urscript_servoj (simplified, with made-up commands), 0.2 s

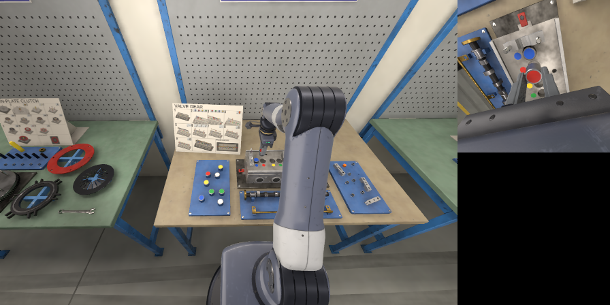R joints 2 44 74 1 62 87, 572 -14 181, -1 1 -100, 100 1 -1, 29. Torso joints 588. Base. Head 0 48. Camera 20 153 778, 67 0 -74, 0 -100 0
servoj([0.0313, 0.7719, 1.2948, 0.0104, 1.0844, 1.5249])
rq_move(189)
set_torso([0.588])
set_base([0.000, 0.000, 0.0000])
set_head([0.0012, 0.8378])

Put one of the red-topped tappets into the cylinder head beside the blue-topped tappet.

servoj([0.0541, 0.8103, 1.3243, 0.0060, 1.0157, 1.5042])
rq_move(203)
set_base([0.000, 0.000, 0.0003])
set_head([0.0003, 0.8366])
